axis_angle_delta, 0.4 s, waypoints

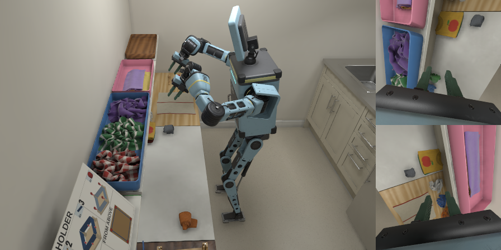R 485 -166 483, 56 0 -83, 83 -2 56, 34. L 487 146 480, 56 -1 -83, -83 1 -56, 34. Base. Camera 483 1517 1348, -5 -78 -62, -100 5 2

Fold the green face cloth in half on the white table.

right position: 0.0 0.0 0.0
left position: 0.0 0.0 0.0
base: -0.9 6.6 0.1
